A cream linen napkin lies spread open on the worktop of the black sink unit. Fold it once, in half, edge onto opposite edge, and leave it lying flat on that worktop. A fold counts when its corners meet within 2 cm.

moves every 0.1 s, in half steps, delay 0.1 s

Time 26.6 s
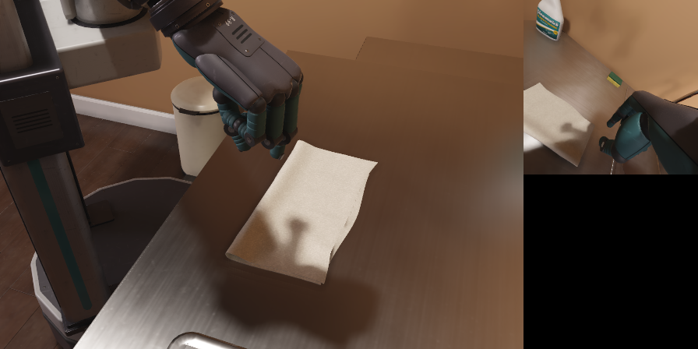C540 R498576355500600500592500460005t515530622i515565623m506536587r491531578l482532570e463532386

hold
R501500502500500500500
hold
hold
hold
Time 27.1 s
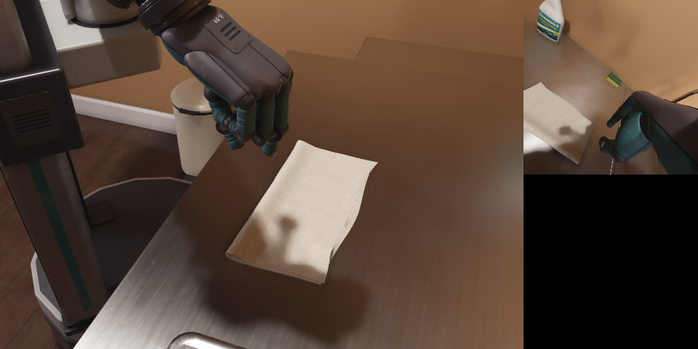C540 R498576355500600500592500460005t515530622i515565623m506536587r491531578l482532570e463532386

hold
hold
hold
hold
hold
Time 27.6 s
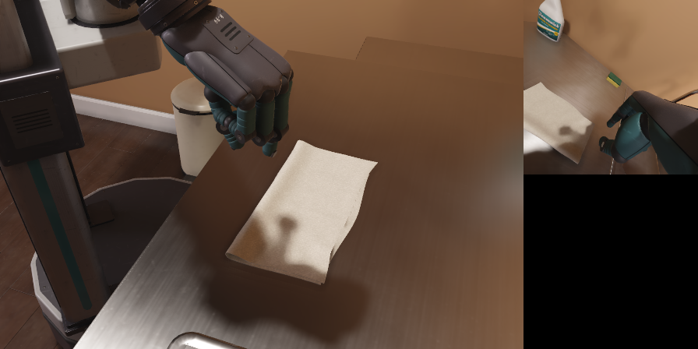C540 R498576355500600500592500460005t515530622i515565623m506536587r491531578l482532570e463532386

hold
hold
hold
hold
hold
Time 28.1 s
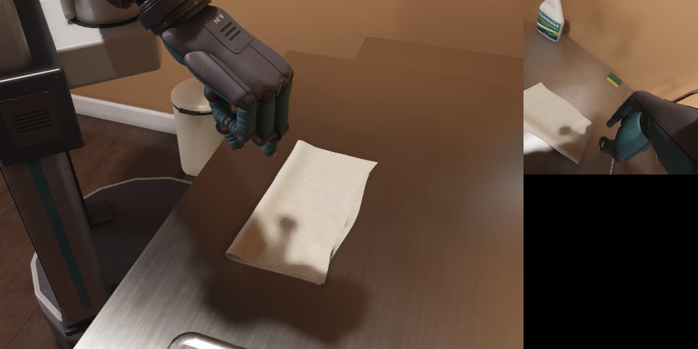C540 R498576355500600500592500460005t515530622i515565623m506536587r491531578l482532570e463532386

done
